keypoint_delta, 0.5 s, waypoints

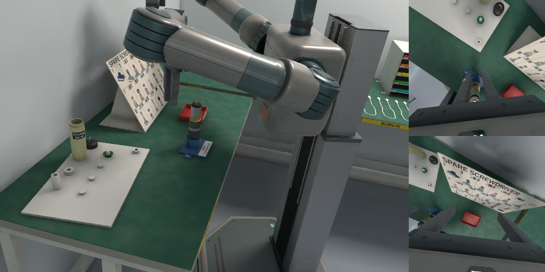R -171 375 1419, 0 100 0, -7 0 100, 128. L -71 499 1118, 1 100 1, -55 0 83, 30. Camera 701, 4 49 87, 100 -8 0

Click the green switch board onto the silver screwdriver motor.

R501500500499500501499500501 L328584435501499494494499503
